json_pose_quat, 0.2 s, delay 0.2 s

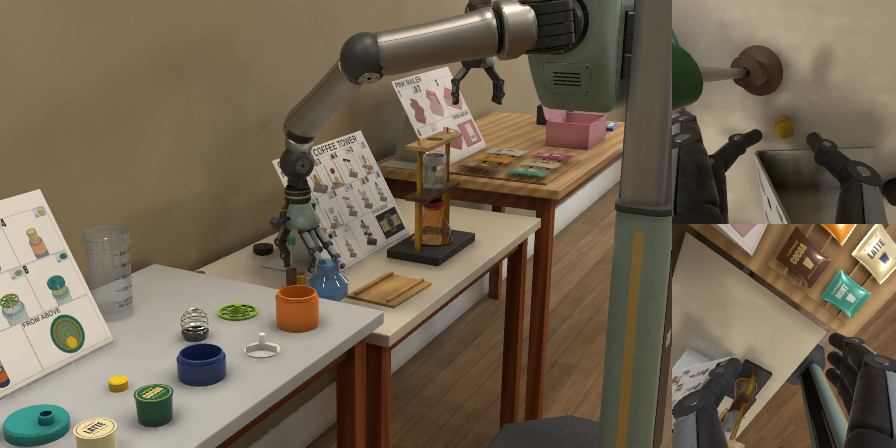R 450 -397 331, -1 0 -100, -79 -62 1, 100, tips 0 -59 145, 23 58 147, 0 58 147, -23 57 147. L 580 334 47, -1 1 -100, 99 -14 -1, 50, tips 0 35 145, 23 -98 133, 0 -33 146, -23 -102 129. Base. Camera -481 2008 732, 48 -83 -29, -87 -50 -1
{"right": {"position": [0.450, -0.397, 0.331], "rotation": [0.001, 0.900, -0.437, -0.004], "gripper": 0.100, "thumb": [0.000, -0.059, 0.145], "index": [0.023, 0.058, 0.147], "middle": [0.000, 0.058, 0.147], "ring": [-0.023, 0.057, 0.147]}, "left": {"position": [0.580, 0.334, 0.047], "rotation": [0.007, -0.755, -0.656, 0.000], "gripper": 0.050, "thumb": [0.000, 0.035, 0.145], "index": [0.023, -0.098, 0.133], "middle": [0.000, -0.033, 0.146], "ring": [-0.023, -0.102, 0.129]}, "base": [0.000, 0.000, 0.000]}

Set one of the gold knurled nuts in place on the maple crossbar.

{"right": {"ring": [-0.023, 0.058, 0.147]}, "left": {"position": [0.579, 0.334, 0.022], "rotation": [0.003, -0.753, -0.658, 0.001], "gripper": 0.042, "thumb": [0.000, 0.030, 0.145], "index": [0.023, -0.103, 0.129], "middle": [0.000, -0.028, 0.146], "ring": [-0.023, -0.102, 0.128]}}
